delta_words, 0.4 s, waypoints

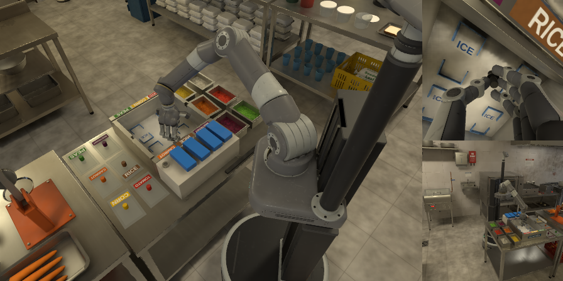R -247 1059 977, -2 100 -9, -29 -9 -95, 12, tips 0 -16 176, 30 7 176, 0 19 180, -30 7 176. Base. Camera 1929, -4 75 66, 100 5 0

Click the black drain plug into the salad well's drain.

R down 3 near 1 tipaway 0 close 12t500506498i500500500m500484494r500500500 B500500500
